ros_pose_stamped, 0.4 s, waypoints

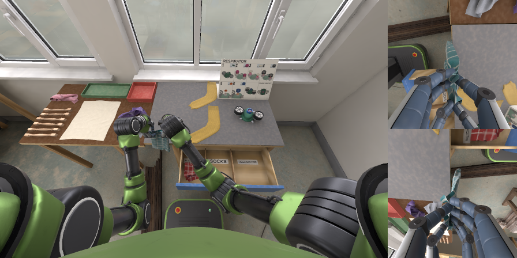R 497 166 943, 10 33 -94, -99 -7 -13, 0, tips 0 -8 145, 12 4 146, -12 4 147. L 502 235 935, 12 -8 -99, 98 -14 14, 0, tips 0 8 146, 12 -3 146, -12 -3 147. Base. Head 0 57. Camera 103 2 1601, 54 0 -84, 0 -100 0
right_pose: {position: {x: 0.4973, y: 0.1656, z: 0.9434}, orientation: {x: -0.727, y: 0.664, z: 0.076, w: 0.160}}
right_gripper: {position: 0.0000}
right_thumb: {thumb_x: 0.0000, thumb_y: -0.0077, thumb_z: 0.1449}
right_index: {index_x: 0.0115, index_y: 0.0039, index_z: 0.1464}
right_middle: {middle_x: -0.0115, middle_y: 0.0036, middle_z: 0.1469}
left_pose: {position: {x: 0.5018, y: 0.2354, z: 0.9348}, orientation: {x: 0.755, y: 0.651, z: 0.020, w: 0.072}}
left_gripper: {position: 0.0000}
left_thumb: {thumb_x: 0.0000, thumb_y: 0.0083, thumb_z: 0.1461}
left_index: {index_x: 0.0115, index_y: -0.0028, index_z: 0.1461}
left_middle: {middle_x: -0.0115, middle_y: -0.0032, middle_z: 0.1472}
base: {forward: 0.0000, left: 0.0000, turn_left: 0.000}
head: {pan: 0.002, tilt: 0.999}

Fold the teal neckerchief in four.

right_pose: {position: {x: 0.5184, y: 0.1652, z: 0.9089}, orientation: {x: -0.727, y: 0.664, z: 0.075, w: 0.161}}
right_thumb: {thumb_x: 0.0000, thumb_y: 0.0034, thumb_z: 0.1403}
right_index: {index_x: 0.0115, index_y: -0.0053, index_z: 0.1421}
right_middle: {middle_x: -0.0115, middle_y: -0.0061, middle_z: 0.1423}
left_pose: {position: {x: 0.5217, y: 0.2360, z: 0.9018}, orientation: {x: 0.755, y: 0.651, z: 0.021, w: 0.073}}
left_thumb: {thumb_x: 0.0000, thumb_y: -0.0194, thumb_z: 0.1296}
left_index: {index_x: 0.0115, index_y: 0.0170, index_z: 0.1349}
left_middle: {middle_x: -0.0115, middle_y: 0.0183, middle_z: 0.1354}
base: {forward: -0.0001, left: -0.0006, turn_left: 0.000}
